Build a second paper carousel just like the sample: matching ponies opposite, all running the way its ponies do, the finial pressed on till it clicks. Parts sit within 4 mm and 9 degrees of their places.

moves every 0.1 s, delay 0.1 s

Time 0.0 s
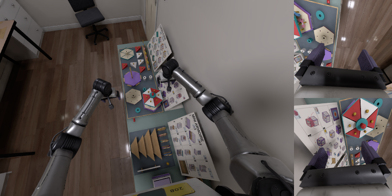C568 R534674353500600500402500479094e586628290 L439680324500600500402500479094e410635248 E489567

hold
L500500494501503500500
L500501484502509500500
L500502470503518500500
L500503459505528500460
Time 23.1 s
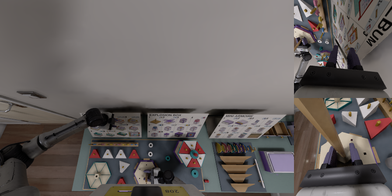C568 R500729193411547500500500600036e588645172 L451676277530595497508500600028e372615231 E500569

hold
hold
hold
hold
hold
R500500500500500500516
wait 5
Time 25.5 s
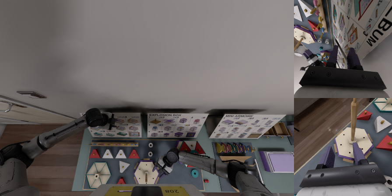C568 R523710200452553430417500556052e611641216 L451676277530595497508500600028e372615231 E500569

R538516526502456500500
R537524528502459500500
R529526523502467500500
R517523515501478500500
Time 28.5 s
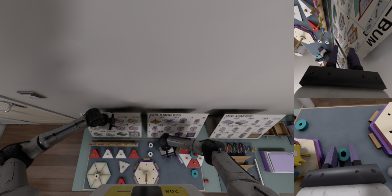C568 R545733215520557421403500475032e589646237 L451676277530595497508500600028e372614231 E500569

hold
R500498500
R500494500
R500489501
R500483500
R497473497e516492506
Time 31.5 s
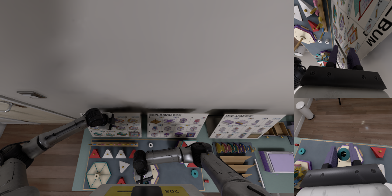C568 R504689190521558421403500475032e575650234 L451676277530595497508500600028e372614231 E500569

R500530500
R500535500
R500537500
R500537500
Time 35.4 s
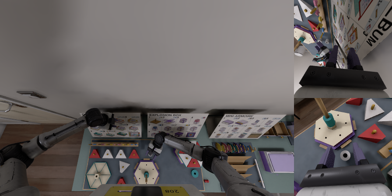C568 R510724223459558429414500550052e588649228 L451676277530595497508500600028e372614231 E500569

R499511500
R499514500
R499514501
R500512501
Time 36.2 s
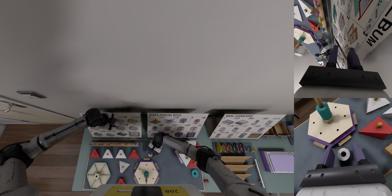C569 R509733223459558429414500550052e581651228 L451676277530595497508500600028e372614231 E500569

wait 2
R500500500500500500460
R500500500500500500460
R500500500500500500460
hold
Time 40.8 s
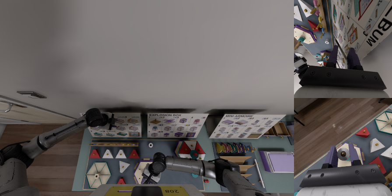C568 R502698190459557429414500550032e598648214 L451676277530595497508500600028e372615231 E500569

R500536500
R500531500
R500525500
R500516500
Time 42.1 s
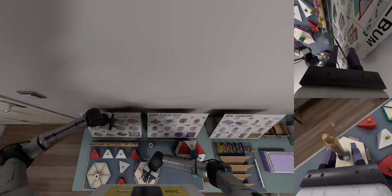C568 R502715190459558429414500550048e592650213 L451676277530595497508500600028e372615231 E500569

hold
R502497502
R503493506
R506490515500503500500
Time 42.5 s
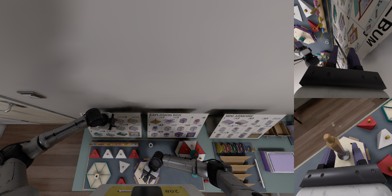C569 R502714191459558429414500550048e593650214 L451676277530595497508500600028e372614231 E500569

R508490526500506500504
R509496541500511500500e516493512
R509502555500517500500
R508510562500521500500
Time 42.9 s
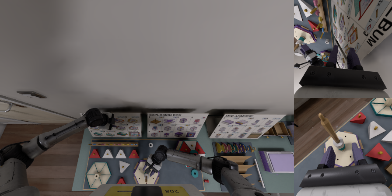C569 R505712205450558435421500561052e598648216 L451676277530595497508500600028e372614231 E500569

R507515561500522500500
R506519558500521500500
R506521554500517500500
R504520539500512500500
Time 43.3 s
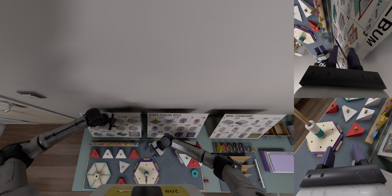C568 R509718231433558453443500582052e600647219 L451676277530595497508500600028e372614231 E500569

R502516524500507500500
R501511510500503500500
R500506503
hold
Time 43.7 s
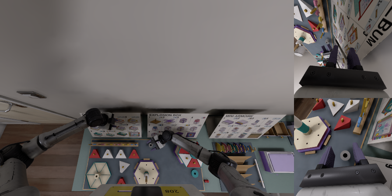C568 R510724240429557459451500587052e595648221 L451676277530595497508500600028e372614231 E500569

R500501499
hold
hold
hold
R500505500
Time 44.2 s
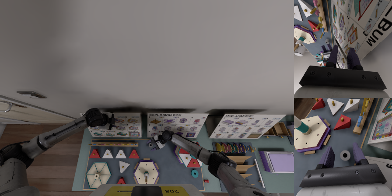C568 R509725240429557459451500587052e595648221 L451676277530595497508500600028e372614231 E500569

R501511500
R500514500
R500514500
R500512500
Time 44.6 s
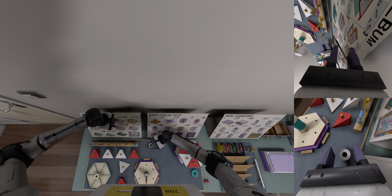C569 R510729240429557459450500587052e592649221 L451676277530595497508500600028e372614231 E500569

R500510500
R500507500
R500504501
hold
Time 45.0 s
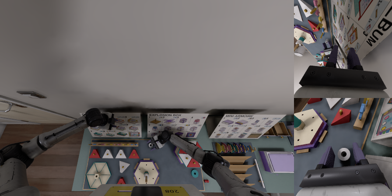C568 R509733240429557459450500587052e589650222 L450676277530595497508500600028e372614231 E500569

R500501500
R500500499500500500460
R500500500500500500460
R500500500500500500460
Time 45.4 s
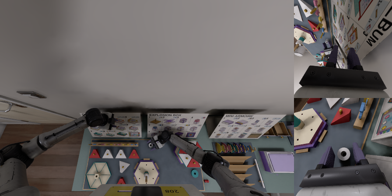C568 R510733240429557459451500587051e588650222 L451676277530595497508500600028e372614231 E500569

R500500500500500500460
R500500500500500500463
hold
hold
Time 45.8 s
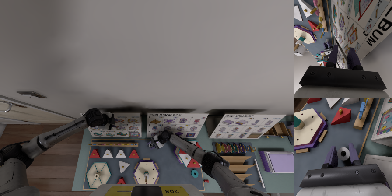C569 R510733240429557459451500587032e588650222 L451676277530595497508500600028e372614231 E500569

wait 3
R500498500
R500494500
R500489500
R500484499e515495502
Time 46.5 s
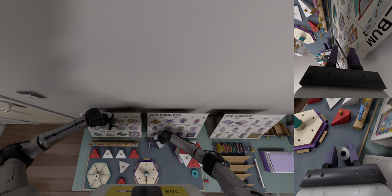C568 R510731240429558459451500587032e590650221 L451676277530595497508500600028e372614231 E500569

R499473495500499500500e522492501
R499462489500497500500
R497453477500495501500
R494449466500494501500
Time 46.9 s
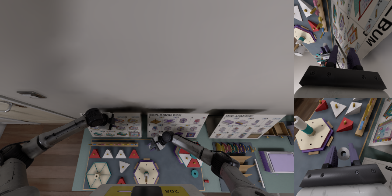C568 R509718237430558458448500585032e598647222 L451676277530595497508500600028e372614231 E500569

R492449457499493500500
R492452453499491500500
R492456451499491501500
R491458448499491501500
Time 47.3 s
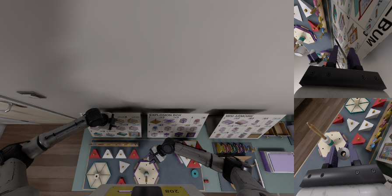C568 R506697219436558450439500579032e608643217 L451676277530595497508500600028e372614231 E500569

R490461447500492500500
R491466449500494500500
R493477459499496501500
R495489470499497501500
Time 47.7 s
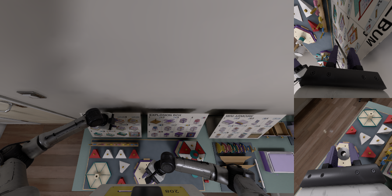C568 R503681197441558444431500573032e610642209 L451676277530595497508500600028e372614231 E500569

R497500485500498500500
R499508494
R500511500e498501503
R500510501e499500504
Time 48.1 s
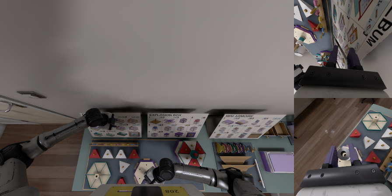C569 R502682191442557442429500571032e608643205 L451676277530595497508500600028e372614231 E500569

R500509501
R500508499
R500507499
R500506500
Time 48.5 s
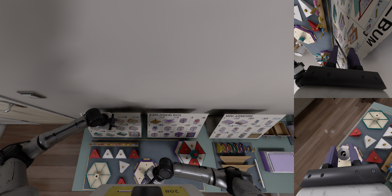C569 R498693190442557442429500571032e604651206 L447683276530595497508500600028e368622231 E500569

hold
R500501500
hold
hold
R500511500
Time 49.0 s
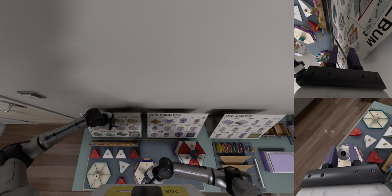C568 R501687191442557442430500571032e607644206 L451676277530595497508500600028e372615231 E500569

R500523500
R500531500
R500535501
R500532500
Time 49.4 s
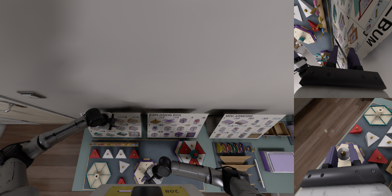C568 R501698191442557442429500571032e605645206 L451676277530595497508500600028e372615231 E500569

R500526500
R500516500
R500508500
hold
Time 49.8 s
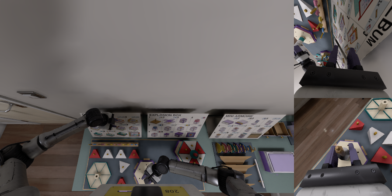C569 R501707191442557442429500571032e602647206 L451676277530595497508500600028e372615231 E500569

hold
R500500500500500500516
hold
hold
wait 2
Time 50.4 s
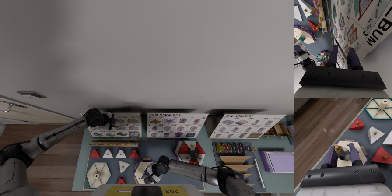C568 R501708191442557442430500571044e601647206 L451676277530595497508500600028e372615231 E500569

hold
L501501499
R502497502 L504505493500498501500
R506493504 L509511486500496502500
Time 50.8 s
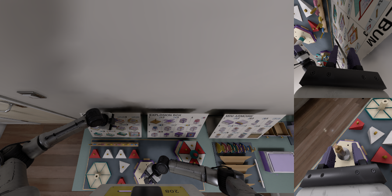C568 R501707191442557442430500571048e602647206 L451677276530595498507500600028e372615231 E500569

R515487507 L516519477500493504500
R526483508 L521525469500490507500
R542480508e539477507 L524529464500486509500
R554479508 L524531462500483511500
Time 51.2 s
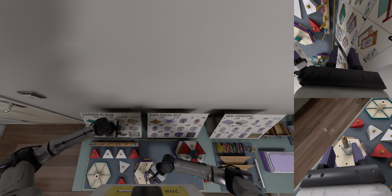C569 R506708194442557442429500571048e605650207 L454693265523597501495500600028e373629227 E500569

R559481507501498498500 L524532462499482511500
R559484505504494496500 L523532462498482511500
R561488504511485492500 L521532464497485509500
R564490504518476487500 L520529469498489507500
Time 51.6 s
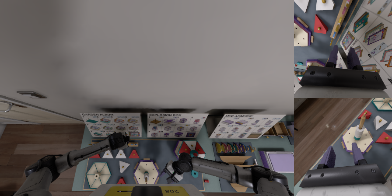C569 R535694197448563442425500566048e628629210 L468700249506600502469500595028e389636218 E500569

R561492505524470486500 L513523478498493505500
R558494506528466487500 L508517486499495503500
R556496508530465490500 L503511494
R555497508531466493500 L501505498
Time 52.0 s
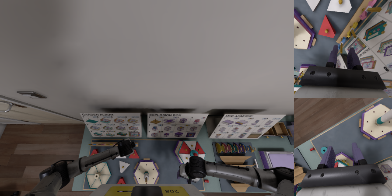C569 R557697199487589456403498526048e636622212 L470716240500600500459500591028e396650211 E500569

R556500507530469497500 L500502500
R553503507526473500500
R541507504518480501500
R525510502511487502500
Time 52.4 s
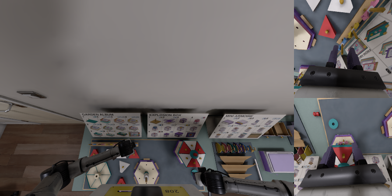C569 R584690202501600493402500483048e649598207 L474710240500600500460500592028e400643211 E500569

R510508501505494501500
R503503500501498500500
hold
R500500500500500500500
L501501500500502500500
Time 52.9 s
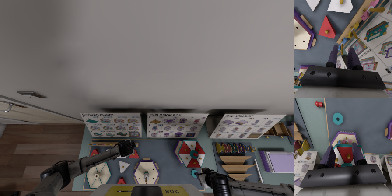C569 R585700203500600500403500474048e647601206 L470717240500600500460500591028e396650210 E500569

L506507503500511500500
L511514506500522500500
L512519507500528500500
L509521505500527500500
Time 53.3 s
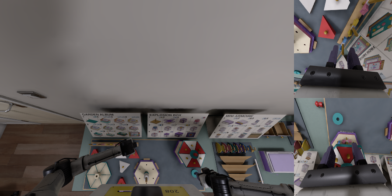C569 R588693203500600500403500474048e650594206 L476713242500600500476500597028e402644215 E500569

L504517502500517500500
L501511501
L500506500
L500504500500500500472
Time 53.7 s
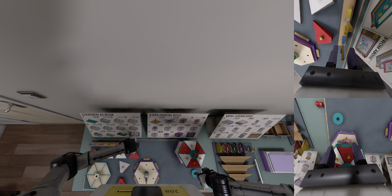C569 R585700203500600500403500474048e647601206 L475727243500600500501500600028e402652219 E500569

hold
hold
hold
hold
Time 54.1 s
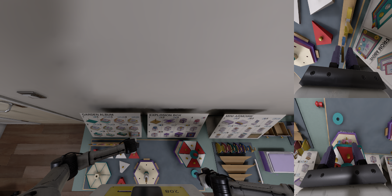C569 R585700203500600500403500474048e647601206 L475728243500600500502500600014e402652219 E500569

hold
hold
hold
L499497500
L499493500
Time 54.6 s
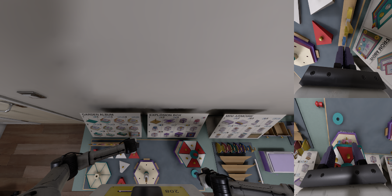C569 R588693203500600500403500474048e650594206 L478721243500600500502500600005e405645220 E500569

L500488500
L502485500500499501500
L511481496500496500500
L523479491500492500500
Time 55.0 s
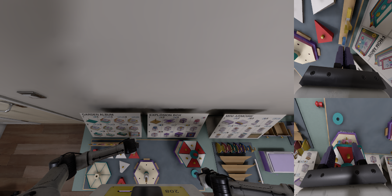C569 R585700203500600500403500474048e647601206 L475724243500600500501500600005e401652219 E500569

L537481483500486500500
L548483477500481500500
L551486469500477500500
L548489464500473500500
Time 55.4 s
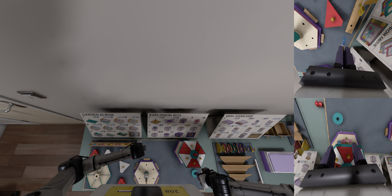C569 R585700203500600500403500474048e647601206 L492714234500600500477500597005e417659210 E500569

L541491457500470500500
L534492450500470500500e533503452
L525494445500471500500e524497450
L517496442500473500500e516492448
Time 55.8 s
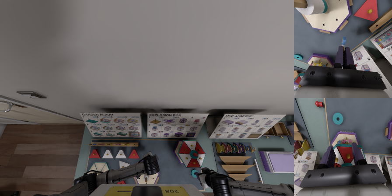C568 R588693203500600500403500474048e650594206 L511704218500600500442500582005e433654196 E500569

L509499441500477500500
L503501444500481500500
L499503456500487500500
L498505470500492500500
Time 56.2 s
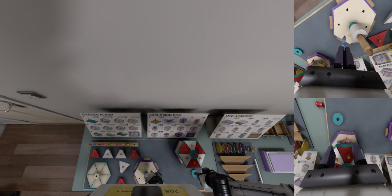C569 R588693203500600500403500474048e650594206 L516703194500600500418500557005e437649175 E500569

L499509485500496500500
L500510495
L500508500
L500505501
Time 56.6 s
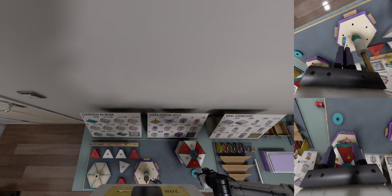C569 R588693203500600500403500474048e650594206 L516707185500600500413500550005e437647169 E500569

L500503500
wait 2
L500500500
hold
L500500500500499500500
hold
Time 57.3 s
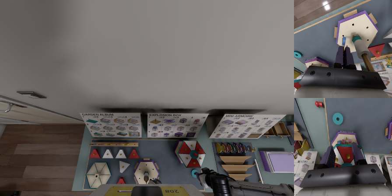C568 R588693203500600500403500474048e650594206 L516708185500600500414500550005e437647170 E500569

hold
hold
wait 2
L499506500
L499512501
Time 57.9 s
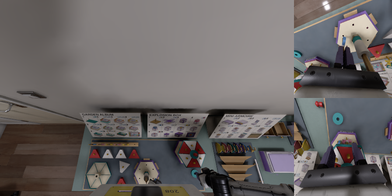C568 R588693203500600500403500474048e650594206 L516708185500600500413500549005e437647169 E500569

L499513501
L500511500e500502506
L500508500
L500506501
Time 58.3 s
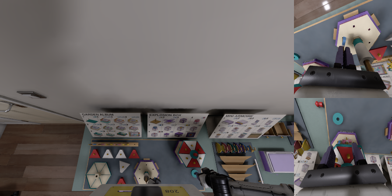C569 R585700203500600500403500474048e647601206 L512721185500600500413500549005e434655170 E500569

L500504500
hold
L500501500
hold
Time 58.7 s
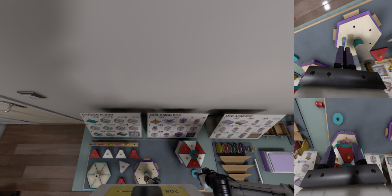C569 R585700203500600500403500474048e647601206 L512722185500600500413500549005e434655171 E500569

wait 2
L500502500
L500504500
L500505500
L500504500500500500519
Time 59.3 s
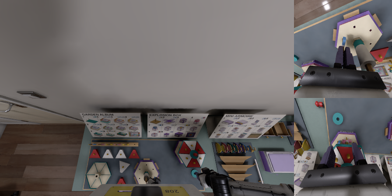C569 R585700203500600500403500474048e647601206 L512724185500600500413500549005e435655172 E500569

hold
L500501500
hold
hold
